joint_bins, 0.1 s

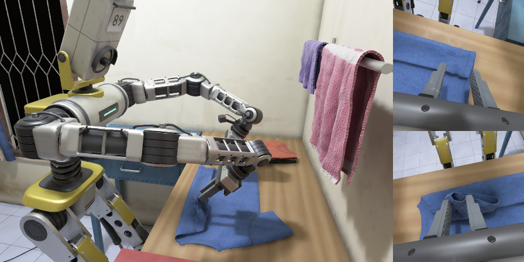R joints 91 1 -113 46 -44 109 -139, 422 -46 94, -71 -3 -71, -4 100 -1, 25. L joints 98 33 -115 69 -55 104 -146, 427 228 100, -60 -2 -80, -4 100 0, 40. Torso joints 327. Base. Camera 532 -734 563, -18 92 -36, 98 20 1

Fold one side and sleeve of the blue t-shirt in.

127 125 128 121 127 131 125 130 131 131 129 134 125 124 130 93 128 128 128 128
